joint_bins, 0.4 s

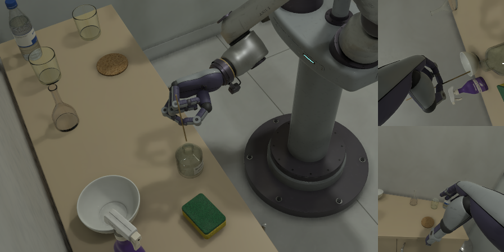R joints -14 -6 119 103 -19 -91, 463 -185 1104, 47 29 -84, 87 -30 38, 106, tips 16 -12 136, 28 115 137, 6 116 138, -18 116 134. L joints -10 34 106 32 -51 -115, 670 304 1002, 62 74 -25, -78 62 -11, 0, tips 17 -42 113, 23 -55 114, 6 -32 78, -11 -28 70. Camera 906 966 1855, -23 -59 -77, -89 44 -7

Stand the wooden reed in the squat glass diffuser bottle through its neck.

128 128 128 128 128 128 255 128 128 128 128 128 128 128 128 128 128 128 128 130 138 135 120 116 141 0 128 128 128 128 128 128 128 128 128 128 128 128
